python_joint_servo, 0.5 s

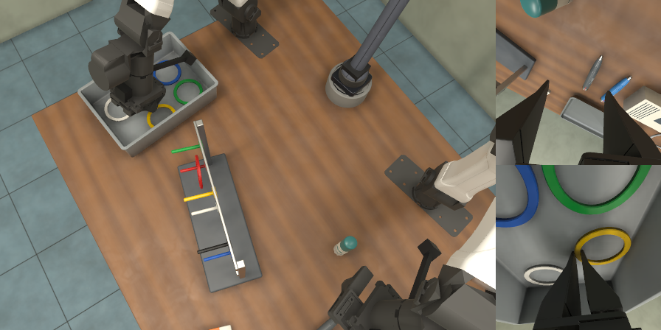R joints 6 6 123 32 89 -1, 377 -266 18, 34 5 -94, -13 99 1, 9. L joints -15 3 101 63 71 -11, 359 329 128, 29 -26 -92, 1 96 -27, 75. Camera 518 208 845, -24 -25 -94, -74 67 1
right.servo_j([0.101, 0.103, 2.140, 0.550, 1.553, -0.024])
right.gripper.move(0.009)
left.servo_j([-0.257, 0.052, 1.757, 1.107, 1.240, -0.186])
left.gripper.move(0.075)

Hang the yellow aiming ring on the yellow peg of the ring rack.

right.servo_j([0.061, 0.103, 2.051, 0.669, 1.489, -0.057])
right.gripper.move(0.000)
